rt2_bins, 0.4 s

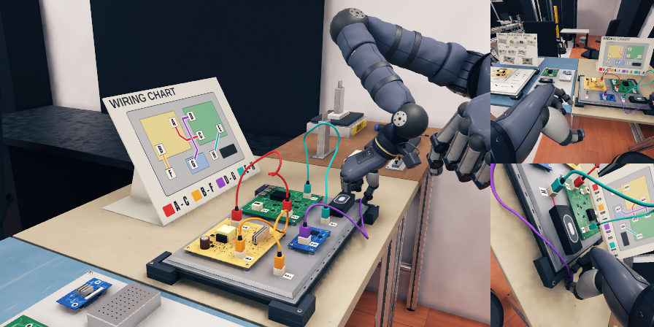R 392 -94 22, -18 -29 -94, 97 -21 -12, 0, tips 15 36 124, 18 57 125, 7 44 70, -10 40 62, -21 39 56. L 476 406 273, -12 -57 -81, -98 21 -1, 37, tips 15 -11 124, 15 -83 126, 7 -44 74, -10 -41 66, -22 -40 59. Camera 774 829 425, -12 -94 -31, -99 13 0

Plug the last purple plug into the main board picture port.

0 128 128 135 129 128 129 255 128 128 128 128 127 128 128 128 125 128 128 126 128 129 126 128 128 128 128 128 128 157 128 128 128 128 128 128 128 128 128 128 128 128 128 128 128
